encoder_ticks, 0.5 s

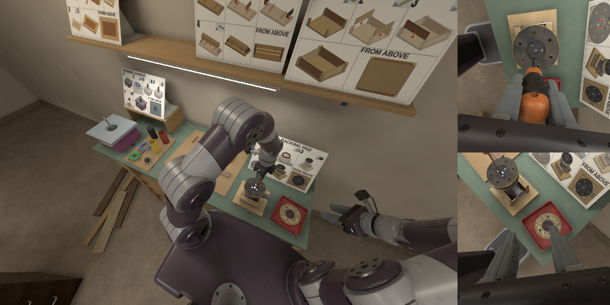R joints 40 2 31 127 59 42 33, 324 -245 381, 33 47 -82, 82 -58 -1, 44. L joints -24 17 31 98 0 33 -85, 399 37 330, 1 0 -100, 94 -34 1, 33. Torso joints 967. Base. Camera 10 30 975, 55 25 -80, 42 -91 0
2506,2067,2397,3489,2719,2524,2423,44,1773,2246,2403,3163,2045,2422,1079,33,967,0,0,2048

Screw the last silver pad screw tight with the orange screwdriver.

2506,2067,2398,3489,2719,2523,2422,44,1773,2246,2404,3162,2048,2427,1804,0,967,0,0,2048
